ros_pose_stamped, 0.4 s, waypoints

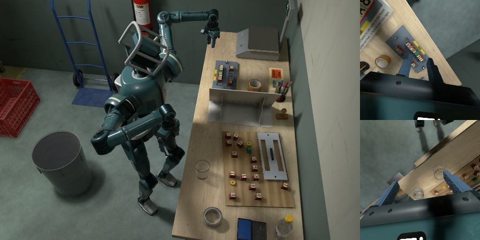R 358 -208 347, 0 0 -100, 0 100 0, 110. L 110 599 324, -1 -2 -100, -90 44 0, 36. Base. Camera 934 -899 1560, -38 52 -76, 82 57 -3
right_pose: {position: {x: 0.3578, y: -0.2078, z: 0.3474}, orientation: {x: 0.000, y: 1.000, z: -0.001, w: 0.001}}
right_gripper: {position: 0.1100}
left_pose: {position: {x: 0.1096, y: 0.5986, z: 0.3237}, orientation: {x: 0.528, y: -0.849, z: 0.003, w: 0.010}}
left_gripper: {position: 0.0358}
base: {forward: 0.0000, left: 0.0000, turn_left: 0.000}

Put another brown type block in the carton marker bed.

right_pose: {position: {x: 0.3598, y: -0.2099, z: 0.3461}, orientation: {x: 0.000, y: 1.000, z: 0.000, w: 0.000}}
left_pose: {position: {x: 0.1118, y: 0.5965, z: 0.3246}, orientation: {x: 0.527, y: -0.850, z: 0.002, w: 0.010}}
base: {forward: 0.0317, left: -0.0483, turn_left: -0.154}
